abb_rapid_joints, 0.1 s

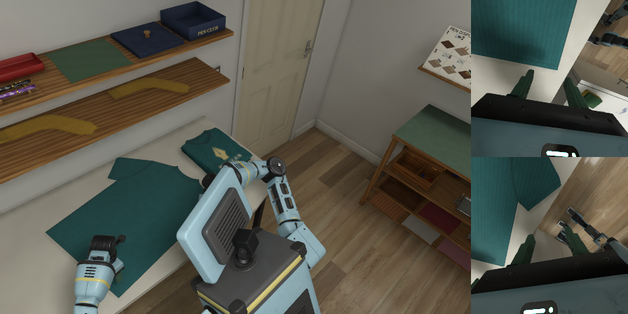R joints 141 33 -81 112 -66 101 -52, 409 -114 215, 0 0 -100, -71 -71 0, 60. L joints 135 56 -92 102 100 -97 -36, 510 309 128, 0 0 -100, -99 -13 0, 60. Torso joints 360. Base. Camera -223 520 1456, 46 -55 -70, -71 -70 8
T_ROB_R: MoveAbsJ [141.2,33.0,-80.9,112.2,-65.6,101.4,-51.7], vmax, fine, tool0;
T_ROB_R: g_MoveTo 59.9;
T_ROB_L: MoveAbsJ [134.5,55.5,-92.4,101.5,99.9,-97.4,-36.1], vmax, fine, tool0;
T_ROB_L: g_MoveTo 60.0;
Set_torso [359.7];
Set_base [0.0,0.0,0.0];

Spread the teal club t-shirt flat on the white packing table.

T_ROB_R: MoveAbsJ [139.9,35.8,-82.7,112.0,-68.0,100.8,-48.1], vmax, fine, tool0;
T_ROB_R: g_MoveTo 57.4;
T_ROB_L: MoveAbsJ [133.8,55.7,-92.6,101.9,99.3,-96.6,-35.9], vmax, fine, tool0;
T_ROB_L: g_MoveTo 57.5;
Set_base [0.1,-0.1,0.0];
